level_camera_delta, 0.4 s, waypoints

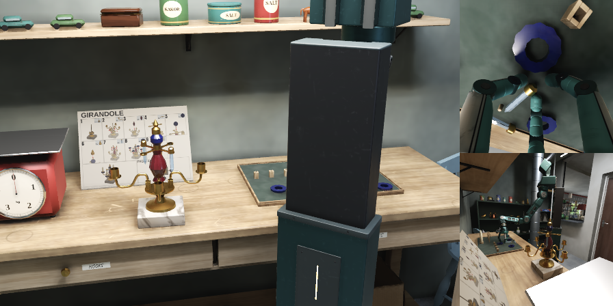R 301 733 1731, 0 100 0, 98 0 21, 31, tips 0 -24 153, 20 12 153, -21 12 152. Base. Camera 761, 0 34 94, 100 1 0

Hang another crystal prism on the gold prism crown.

R499500500500500500489t500506500i495497500m504497500 B500500500
